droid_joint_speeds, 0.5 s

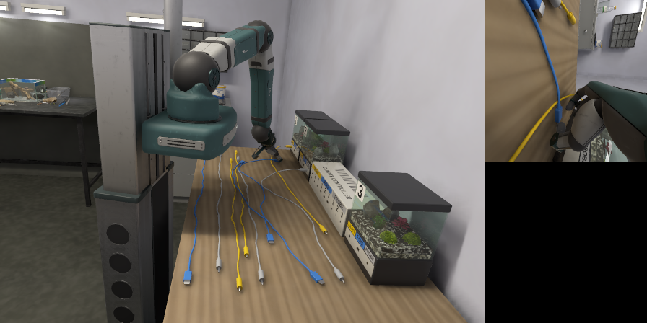R joints -69 66 102 -44 -59, 295 564 13, 66 28 -70, -39 92 0, 18, tips 19 23 107, 18 68 108, 7 44 67. Torso joints 721. Base. Camera 278 -789 491, -10 93 -35, 99 14 8

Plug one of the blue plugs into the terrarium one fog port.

[-0.02, -0.18, 0.05, 0.36, 0.33, 0.84, 0.000, 0.003, 0.000, 0.000, 0.000, 0.000, 0.000, -0.001, 0.007, 0.000, 0.000, 0.000, 0.000]
